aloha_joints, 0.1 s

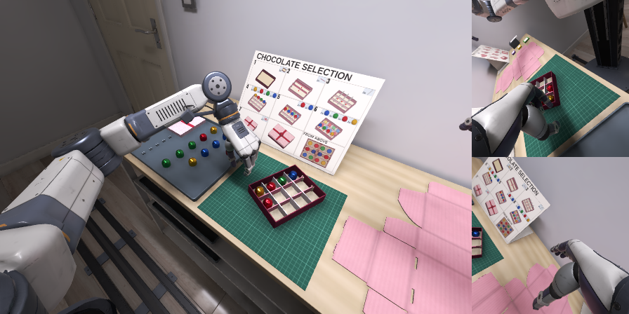R joints 112 72 -77 117 -95 91 -136, 477 -319 272, 0 0 -100, 100 0 0, 96, tips 15 -12 123, 21 106 124, 4 106 125, -13 107 122, -28 104 102. L joints 71 36 -63 90 109 -92 -67, 496 111 71, 0 0 -100, 52 86 1, 19, tips 15 -24 124, 15 -71 125, 6 -43 73, -10 -40 64, -21 -40 58. Torso joints 570. Base. Head 15 44. Camera 129 22 483, 69 19 -70, 26 -96 0
[1.244, 0.632, -1.094, 1.579, 1.907, -1.613, -1.167, 0.19, 0.015, -0.024, 0.124, 0.015, -0.071, 0.125, 0.006, -0.043, 0.073, -0.010, -0.040, 0.064, -0.021, -0.040, 0.058, 1.953, 1.265, -1.341, 2.049, -1.650, 1.587, -2.367, 1.00, 0.015, -0.012, 0.123, 0.021, 0.106, 0.124, 0.004, 0.106, 0.125, -0.013, 0.107, 0.122, -0.028, 0.104, 0.102, 0.570, 0.000, 0.000, 0.000, 0.268, 0.773]

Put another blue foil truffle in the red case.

[1.250, 0.712, -1.089, 1.495, 1.910, -1.599, -1.195, 0.20, 0.015, -0.024, 0.124, 0.015, -0.070, 0.125, 0.006, -0.043, 0.074, -0.010, -0.040, 0.066, -0.021, -0.039, 0.058, 1.955, 1.263, -1.340, 2.047, -1.649, 1.589, -2.367, 1.00, 0.015, -0.012, 0.123, 0.021, 0.106, 0.124, 0.004, 0.106, 0.125, -0.013, 0.107, 0.122, -0.028, 0.104, 0.102, 0.569, 0.000, 0.000, 0.000, 0.268, 0.773]
